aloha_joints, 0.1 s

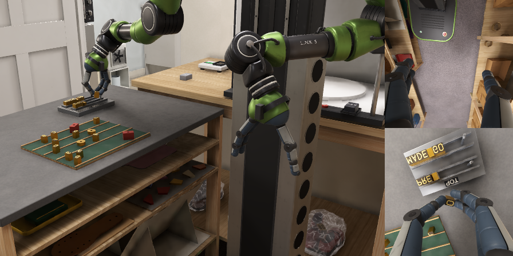R joints 102 6 76 42 -78 73, 59 -681 90, -3 -21 -98, -99 12 1, 10, tips 0 -14 146, 12 11 146, -12 15 147. L joints -35 -32 118 -34 -109 -60, 223 189 139, 0 0 -100, 0 100 0, 126, tips 0 75 145, 12 -74 147, -12 -74 147. Torso joints 838. Base. Camera 955 643 533, -69 -63 -36, -68 74 0
[-0.617, -0.552, 2.062, -0.587, -1.897, -1.040, 1.00, 0.000, 0.075, 0.145, 0.012, -0.074, 0.147, -0.012, -0.074, 0.147, 1.777, 0.107, 1.335, 0.726, -1.366, 1.280, 0.08, 0.000, -0.014, 0.146, 0.012, 0.011, 0.146, -0.012, 0.015, 0.147, 0.838, 0.000, 0.000, 0.000]

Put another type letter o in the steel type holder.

[-0.617, -0.551, 2.062, -0.587, -1.897, -1.039, 1.00, 0.000, 0.075, 0.145, 0.012, -0.074, 0.147, -0.012, -0.074, 0.147, 1.729, 0.174, 1.230, 0.696, -0.919, 1.711, 0.00, 0.000, -0.010, 0.144, 0.012, 0.012, 0.146, -0.012, 0.010, 0.145, 0.838, 0.000, 0.000, 0.000]
